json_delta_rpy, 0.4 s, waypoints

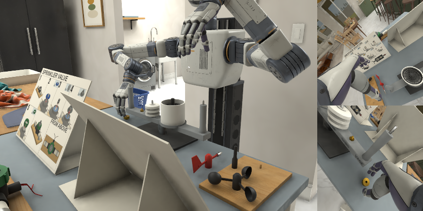R 464 -155 37, 0 0 -100, 94 35 0, 48, tips 15 16 125, 24 78 125, 6 78 125, -10 40 66, -21 39 59. L 502 291 347, 0 0 -100, -100 0 0, 96, tips 15 12 123, 21 -106 124, 4 -106 125, -13 -107 122, -28 -104 102. Camera 1124 820 417, -63 -72 -29, -74 67 -3

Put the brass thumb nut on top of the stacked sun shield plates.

{"right": {"position": {"x": 0.6, "y": -1.1, "z": -20.1}, "rotation": {"roll": 0.4, "pitch": -0.5, "yaw": -0.5}, "thumb": {"thumb_x": 0.1, "thumb_y": -0.1, "thumb_z": 0.0}, "index": {"index_x": 0.0, "index_y": 0.2, "index_z": 0.0}, "middle": {"middle_x": 0.0, "middle_y": 0.1, "middle_z": 0.0}, "ring": {"ring_x": -0.1, "ring_y": 0.9, "ring_z": -0.9}, "little": {"little_x": 0.2, "little_y": 0.0, "little_z": 0.1}}, "left": {"position": {"x": -0.1, "y": 0.1, "z": 0.0}}}
